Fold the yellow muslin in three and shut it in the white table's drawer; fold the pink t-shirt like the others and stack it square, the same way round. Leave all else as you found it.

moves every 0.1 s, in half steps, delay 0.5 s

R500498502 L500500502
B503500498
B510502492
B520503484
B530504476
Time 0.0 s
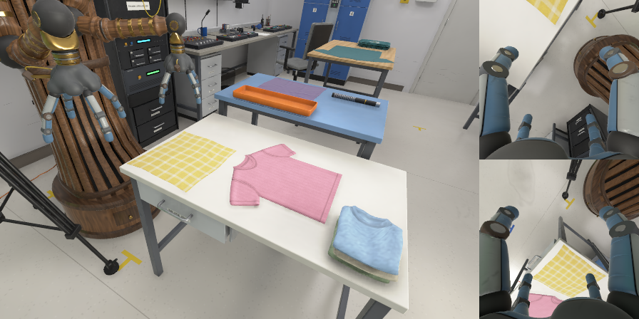C534 R387592417500600500559500581195t500390679i609500679m500609679r391500679e306556474 L435602523500600500441500419195t500610679i610500679m500390679r390500679e331536525

B539505470
L502500500 B545506466
B548506463
B549506462
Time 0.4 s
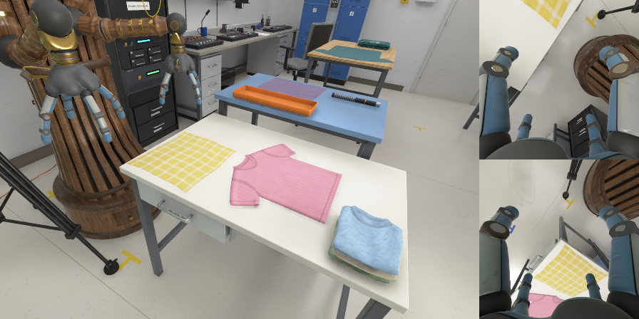C534 R387591415500600500560500580195t500390679i609500679m500609679r391500679e307556473 L437602520500600500440500420195t500610679i610500679m500390679r390500679e333536524

B548505462
B544505464
R496498503 B539505468
B533504474
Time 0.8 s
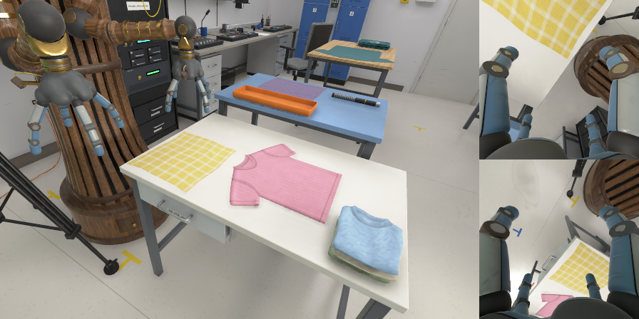C534 R391592399500600500567500574195t500390679i609500679m500609679r391500679e315556465 L451603499500600500433500426195t500610679i610500679m500390679r390500679e346536514

B525503481
B514502489
hold
hold
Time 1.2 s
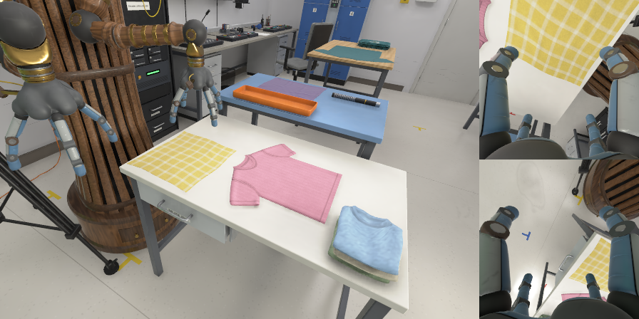C534 R392592381500600500575500566195t500390679i609500679m500609679r391500679e324556455 L462602473500600500425500434195t500610679i610500679m500390679r390500679e360536500

hold
hold
hold
hold
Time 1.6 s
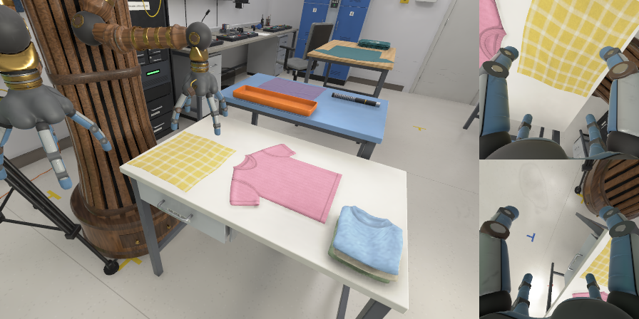C534 R391592372500600500579500562195t500390679i609500679m500609679r391500679e329556449 L467603461500600501421500438195t500610679i610500679m500390679r390500679e367536491

hold
hold
hold
R500498502 Li503500499r497500499
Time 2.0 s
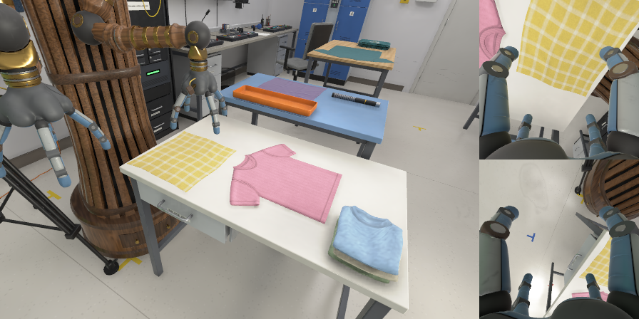C534 R391592373500600500579500562195t500390679i609500679m500609679r391500679e329556449 L466602461500600500421500438195t500610679i610500679m500390679r390500679e367536492

Li514500494r486500494
Li519500491r481500491
Li523500487r477500487
Li517500489r483500489
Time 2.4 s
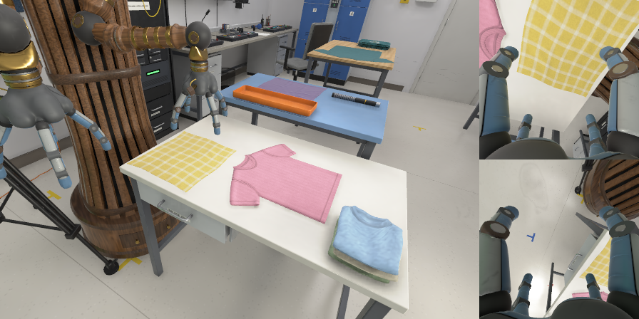C534 R391592373500600500579500562195t500390679i609500679m500609679r391500679e329556449 L466602461500600500421500438195t500610679i610500679m500390679r390500679e367536491

Li515500489r485500489
Li510500492r490500492
Li507500494r493500495
Li504500497r496500497
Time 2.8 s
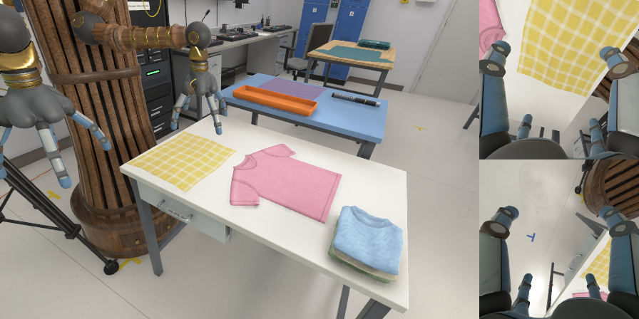C534 R391592373500600500579500562195t500390679i609500679m500609679r391500679e329556449 L466602461500600500421500438195t500610679i625500672m500390679r375500672e367536491

Ri504500499r496500499
Ri514500494r486500494
Ri521500489r479500489
Ri524500486r476500486 Lr497500498
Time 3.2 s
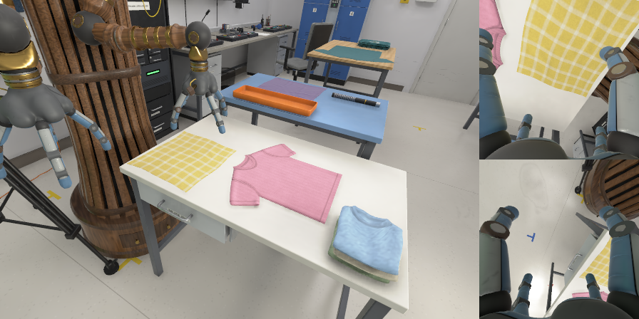C534 R391592373500600500579500562195t500390679i609500679m500609679r391500679e329556449 L466602461500600500421500438195t500610679i643500660m500390679r357500660e367536491

Ri518500489r482500489
Ri513500491r487500491 Lr498500498
Ri510500492r490500492 Lr499500499
hold
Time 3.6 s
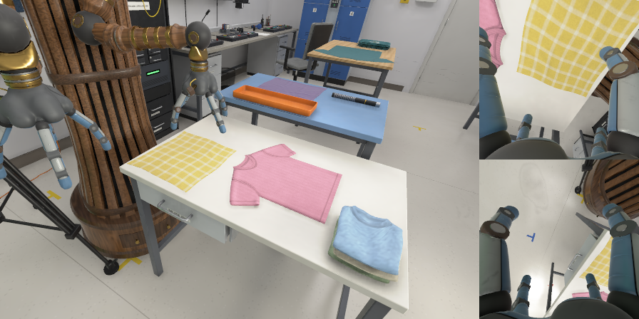C534 R391592373500600500579500562195t500390679i618500676m500609679r382500676e329556449 L466602461500600500421500438195t500610679i646500657m500390679r356500659e367536491

hold
Ri501500499r499500499
L502500500500502500500
L504500497500508500500
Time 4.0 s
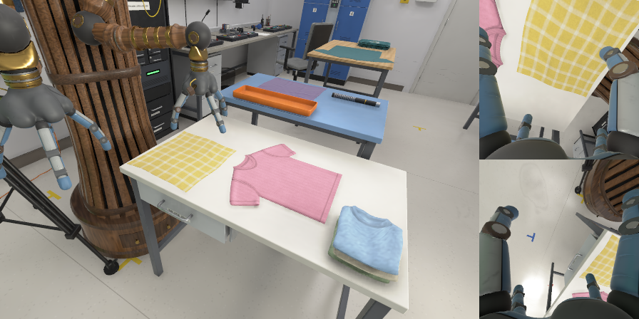C534 R391592373500600500579500562195t500390679i641500662m500609679r359500662e329556449 L466602461500600500421500438195t500610679i646500657m500390679r354500657e367536491

L504502497498512498500
L503502495498516498500
L507502491498520498500
L509502489497524496500
L508502485495528497500
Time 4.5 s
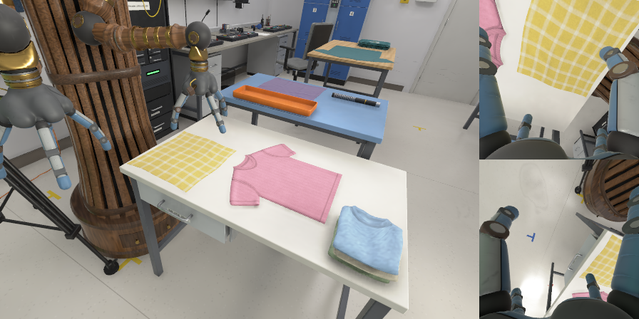C534 R391592373500600500579500562195t500390679i646500658m500609679r354500658e329556449 L467602461500600500421500439195t500610679i646500657m500390679r354500657e367536491

L508504483495532497500
L508504483497536496500
L509504481497538494500
L509504477495542495500
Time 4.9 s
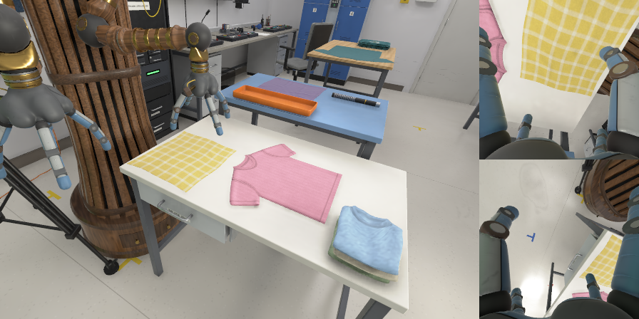C534 R391592373500600500579500562195t500390679i646500658m500609679r354500658e329556449 L468603459501600499414501449195t500610679i646500657m500390679r354500657e369539495

L507504475495546495500
L506504473497550494500
L506504471497554494500e539522531
L504504471497556494500
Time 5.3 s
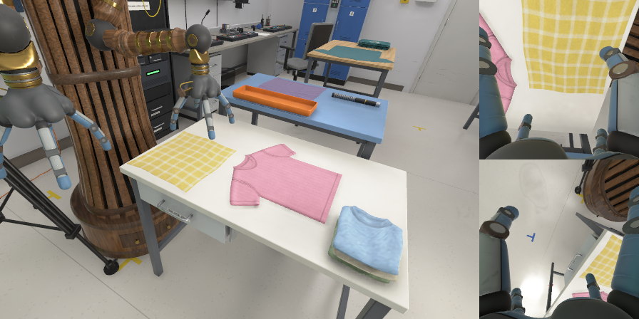C534 R391592373500600500579500562195t500390679i646500658m500609679r354500658e329556449 L470604455504600497404503472195t500610679i646500657m500390679r354500657e373543501

L502504469497558494500
L502502469497560494500
L502502469497562494500
L498504468497564494500
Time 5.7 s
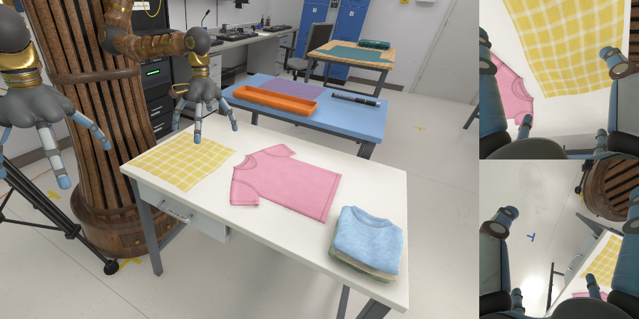C534 R391592373500600500579500562195t500390679i646500658m500609679r354500658e329556449 L471605449506600493401507507195t500610679i646500657m500390679r354500657e380548509

L495502466499566494500
L493502467499568492500
L494502469499568492500
L492500469501568494500
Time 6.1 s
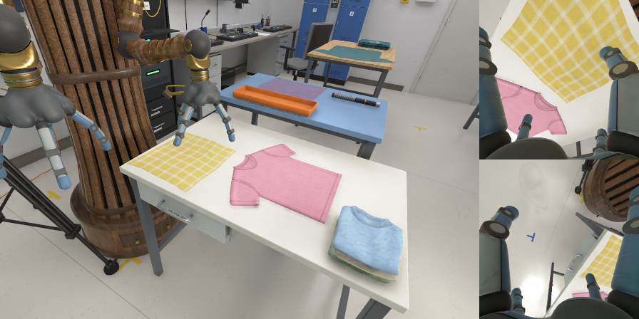C534 R391592373500600500579500562195t500390679i646500658m500609679r354500658e329556449 L472606441507599489415512551195t500610679i646500657m500390679r354500657e390553517

L490500471501568494500
L490500473501570494500
L488500473501570494500
L488498473501568494500
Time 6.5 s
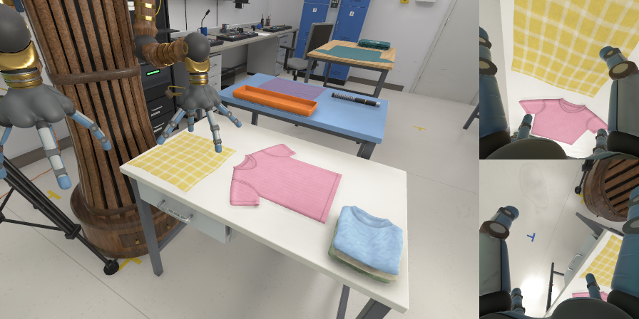C534 R391592373500600500579500562195t500390679i646500658m500609679r354500658e329556449 L472607433506599486452515586195t500610679i646500657m500390679r354500657e403556524

L489498475501566494500
L489496477501566496500
L489496479503564495500
L491496481503562495500
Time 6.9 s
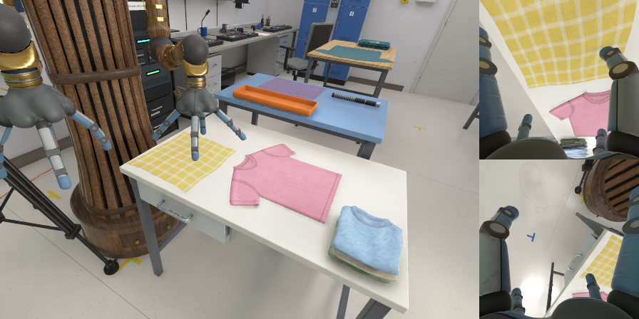C534 R391592373500600500579500562195t500390679i646500658m500609679r354500658e329556449 L470607426504599485505515599195t500610679i646500657m500390679r354500657e419557527

L489494481503562495500
L491492481503560495500
L492492483503556495500
L492492485504554497500
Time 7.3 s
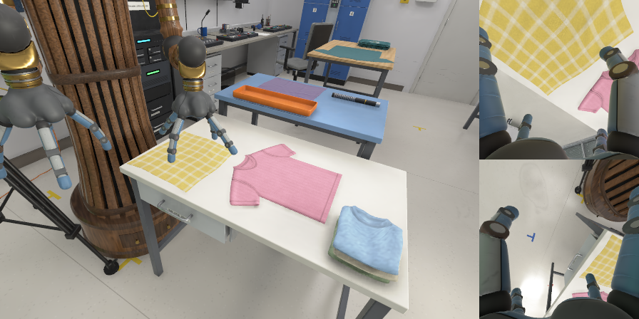C534 R391592373500600500579500562195t500390679i646500658m500609679r354500658e329556449 L467607420501599486555511583195t500610679i646500657m500390679r354500657e434555528

L492490485504552497500
L494490487502548498500
L496490488502544498500
L496488488504542497500
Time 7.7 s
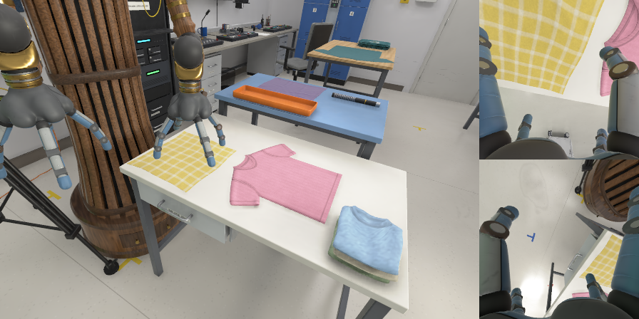C534 R391592373500600500579500562195t500390679i646500658m500609679r354500658e329556449 L465606415500599490588505547195t500610679i646500657m500390679r354500657e449551525

L496488488504538497500
L494490489504534499500
L495490491504532499500
L497490492502528500500
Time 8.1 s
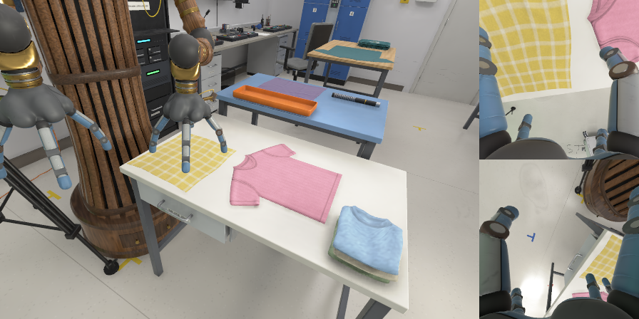C534 R391592373500600500579500562195t500390679i646500658m500609679r354500658e329556449 L463605412499600493600502508195t500610679i646500657m500390679r354500657e461546521

L497492492502524500500
L497492494502520500500
L497492496502516500500
L499494496502514500500
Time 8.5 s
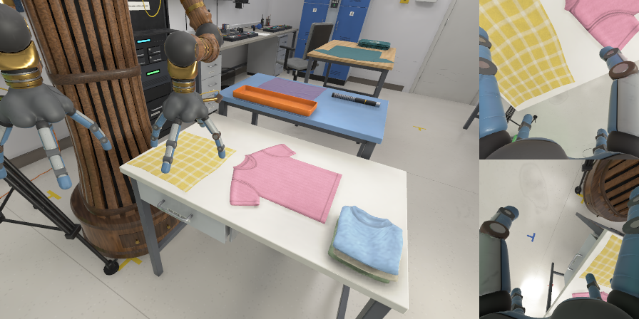C534 R391592373500600500579500562195t500390679i646500658m500609679r354500658e329556449 L463603409499600497597500477195t500610679i646500657m500390679r354500657e469540515

L498494498500510500500
L500496500500506498500
hold
L498498500500500500500
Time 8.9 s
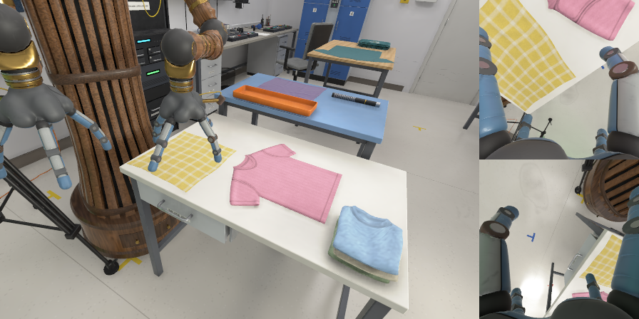C534 R391592373500600500579500562195t500390679i646500658m500609679r354500658e329556449 L462601407499600499591500458195t500610679i646500657m500390679r354500657e474537511

hold
hold
L500498502
hold
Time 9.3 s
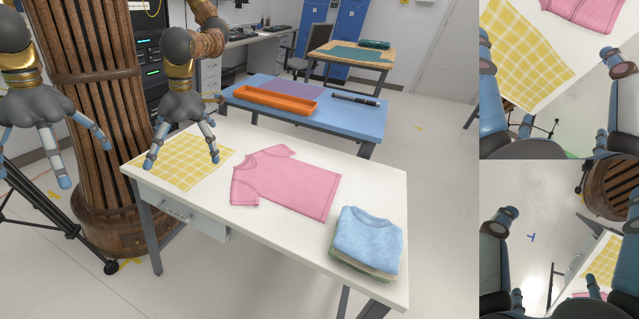C534 R391592373500600500579500562195t500390679i646500658m500609679r354500658e329556449 L462600407500600500587500451195t500610679i646500657m500390679r354500657e475535510

hold
L499496504
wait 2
Rt500501500 Lt500499500m500501500
Rt500506500m500494500 Lt500494500m500506500
R498500502500502500500t500512500m500489500 L500500500t500488500m500512500
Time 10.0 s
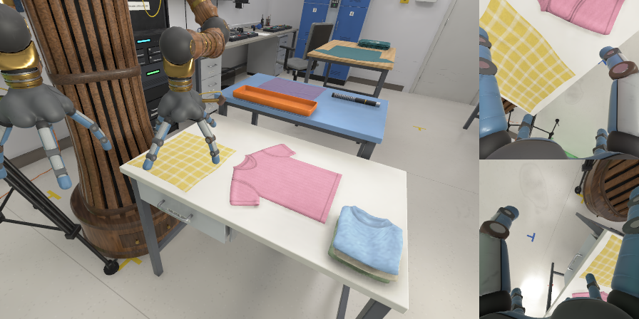C534 R391592373500600500579500562195t500390679i646500658m500609679r354500658e329556449 L462600407500600500587500451195t500610679i646500657m500390679r354500657e475535510

Rt500511500m500489500 Lt500489500m500511500
R499498504500504500500t500509500m500489500 L498500500t500491500m500511500
R501498504500506500500t500506500m500489500 L498502500t500494500m500511500
R501500504500506500500t500505500m500489500 L498504500t500495500m500511500
R499500506500508500500t500505500m500489500 L498504500t500495500m500511500
R499498506500510500500t500507500m500489500 L496504501t500493500m500511500
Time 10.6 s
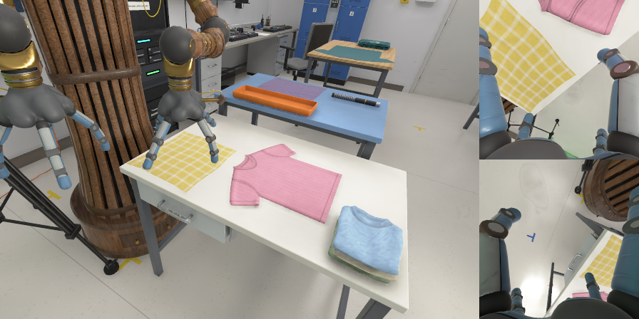C534 R391592373500600500579500561186t500397679i646500658m500603679r354500658e329556449 L462600407500600500587500451186t500603679i646500657m500397679r354500657e475535510

R501498506500510500500t500508500m500489500 L496504501t500492500m500511500
R501500508500510500500t500508500m500489500 L498506500t500492500m500511500
R501502510500512500500t500508500m500489500 L498506498t500492500m500512500
R501502510500514500500t500508500m500488500 L498506498t500492500m500512500
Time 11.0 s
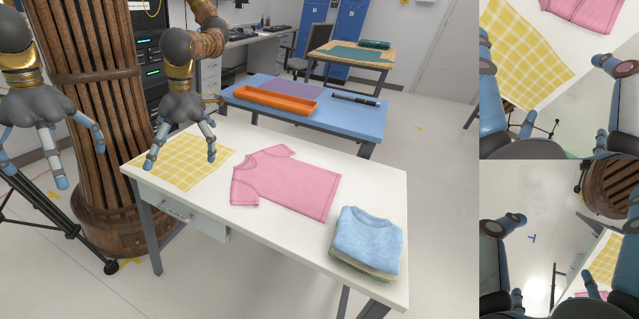C534 R391592373500600500581500558161t500408679i646500658m500589679r354500658e329556449 L462601406500600500587500451161t500592679i646500657m500412679r354500657e475535510

R502502512500514500500t500508500m500488500 L498506500t500492500m500512500
R502502512500512500500t500508500m500488500 L496506501t500492500m500512500
R502502512500514498500t500509500m500488500 L496506499t500491500m500512500
R502504514500514498500t500511500m500487500 L498506498t500489500m500512500
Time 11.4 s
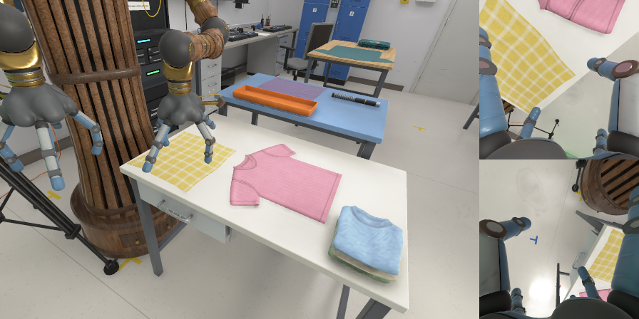C534 R392592375500600500586500552138t500417679i646500658m500575679r354500658e328556450 L462602406500600500587500451138t500583679i646500657m500425679r354500657e475535509

R504504514500514500500t500512500m500487500 L498506498t500488500m500513500
R504504514500514500500t500512500m500487500 L498508500t500488500m500513500
R504504516500514500500t500513500m500487500 L498508500t500487500m500513500
R504504516500514500500t500513499m500487499 L496506499t500487500m500513500
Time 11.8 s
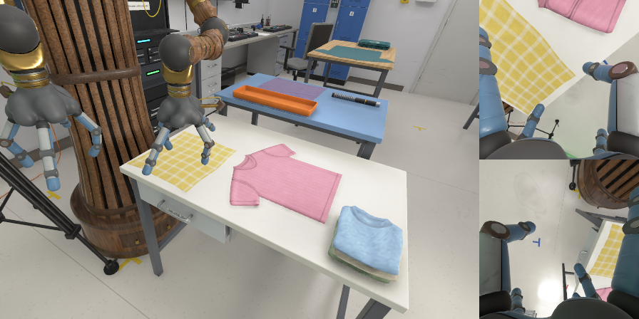C534 R392593377500600500591500542114t500428679i646500658m500561679r354500658e328556451 L461604406500600500587500451113t500572679i646500657m500440679r354500657e474535509

R504506516500514500500t500513499m500486499 L496506499t500487500m500513500
R504506518500514500500t500513500m500494500 L498506498t500487499m500506499
R504506518500514500500t500511500m500495500 L498506498t500487499m500507499
R506506515500514500500t500512500m500496500 L496508501t500487500
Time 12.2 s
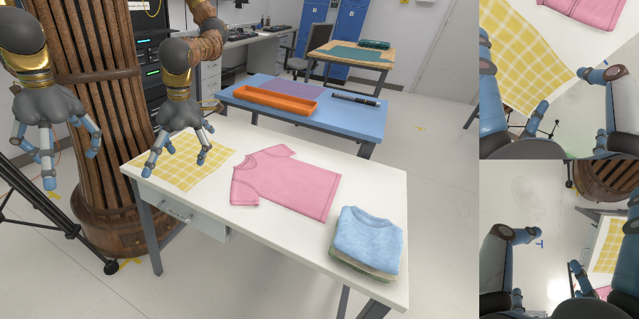C534 R393594379500600500595500532084t500442679i646500658m500545679r354500658e327556453 L461606405500600500587500451083t500558679i646500657m500455679r354500657e474536508

R506506515500514500500t500502499m500496498 L496508501t500499500m500504499
R504506518500514500500t500509496i496500504m500483493r504500504 L498506498t500492496i496500504m500516493r505500504
R505508520500514500500t500504500i501500500m500499500r499500500 L498506498t500496500i499500500m500500501r500500501
R507508519500514500500t500502501 L496506499t500492498i498500502m500507497r502500502
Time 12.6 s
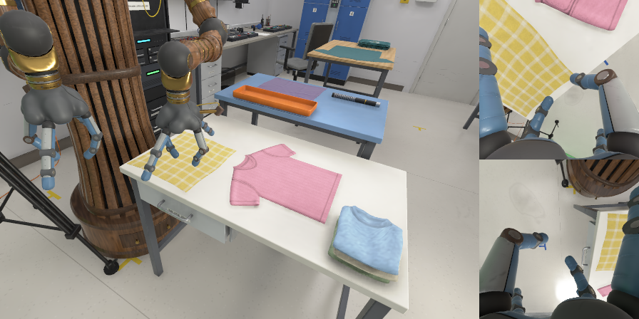C534 R394595383500600500598500521052t500459679i646500658m500531679r354500658e326557455 L461608404500600500587500451052t500541679i646500657m500469679r354500657e473536508

R507508519500512500500t500500502 L496508499t500486493i495500504m500517490r506500505
R507508519500512500500t500504498i499500500m500494497r501500500 L498508498t500502501i502500498m500496502r499500499
R507508519500514500500t500512494i496500503m500481490r504500503 L498506500t500505504m500489505r497500497
R506508517500514498500t500501500i501500499m500499500r499500499 L498506500m500485507
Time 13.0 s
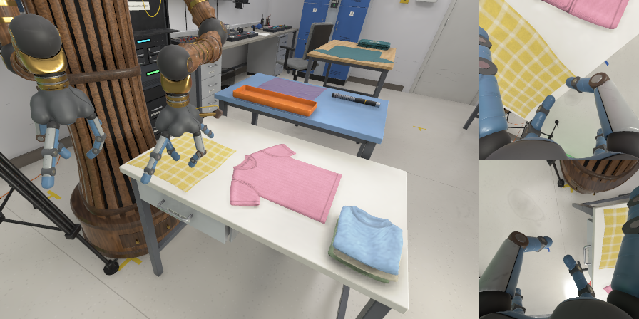C534 R396597386500600500600500510035t500469677i645500658m500524677r355500658e325557457 L460610404500600500587500451035t500531678i645500658m500477677r355500658e473536507

R507508519500514498500t500502499i502500498m500497499r498500498 L498506498
R507508519500514500500t500494504i509500492m500513506r491500492 L496506499
R507510519500514500500i505500496r495500496 L496506499
R507510521500514500500i505500496r495500496 L498508498
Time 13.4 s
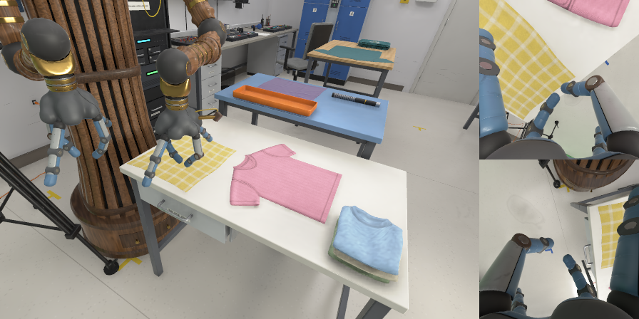C534 R398599390499600500600501499032t500473678i644500659m500524678r356500659e324557459 L460612403500600500587500451012t500519674i642500661m500488672r359500662e472536506

R509510521500514500500i502500498r498500498 L498508498
R509508519500514500500 L498506498
R509508521500512500500i502500498r498500498 L498506498
R509510521500510498500 L498506500
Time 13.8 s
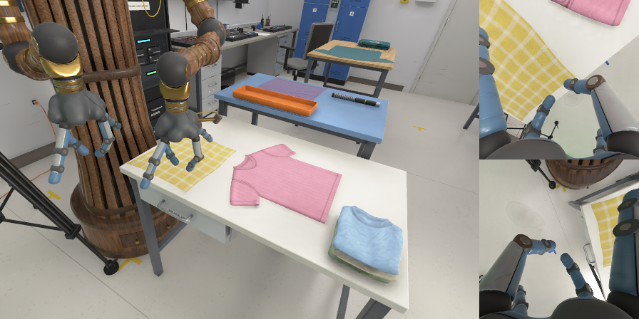C534 R399601394500600500599500488022t500477676i641500662m500518675r359500662e323557461 L459613403500600500587500451033t500527679i646500657m500474679r354500657e472536506

R507514523500508498500 L496508501
R509514523500508500500 L496508499
R509516525500508500500 L496506499
R512518527500508500500 L498506498
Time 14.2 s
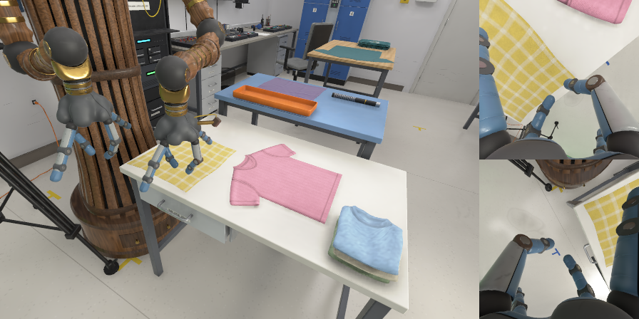C534 R401604399499600500597501477034t500473679i644500660m500527678r356500660e323557463 L459615402500600500587500451033t500527679i646500657m500474679r354500657e471536505

R512518529500508500500 L498506498
R512518527500508498500 L498506498
R512520527500508498500 L496508499
R512522529500508500500 L496508499
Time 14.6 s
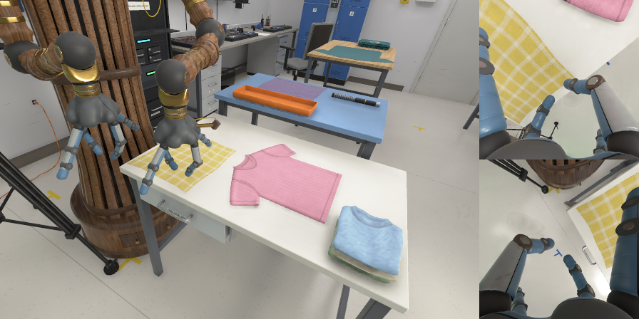C534 R404607403500600500595500470034t500473679i644500660m500527679r356500660e322557464 L459617401500600500587500451033t500527679i646500657m500473679r354500657e471536504

R512522529500506500500 L498506500
R512520529500506498500 L498504500
R512520529500508498500 L496506499
R512520527500506500500 L496506499
